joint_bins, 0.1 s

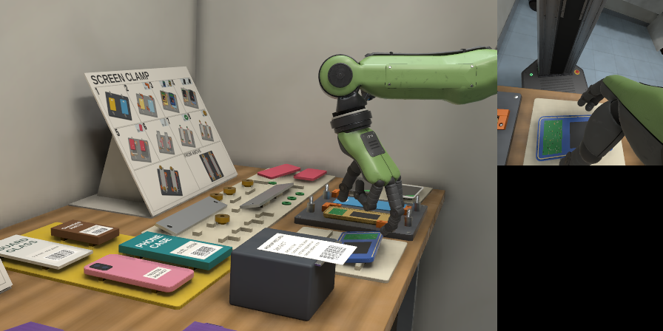R joints 9 -8 78 -106 -135, 380 -114 73, 16 -29 -94, -75 59 -31, 84, tips 15 -3 124, 24 96 125, 6 96 125, -10 40 66. Torso joints 911. Base. Camera 426 898 345, 14 -97 -20, -99 -15 4

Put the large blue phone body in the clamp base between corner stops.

134 128 117 126 117 223 128 128 128 128 128 128 128 128 128 128 128 128 128 128 128 128
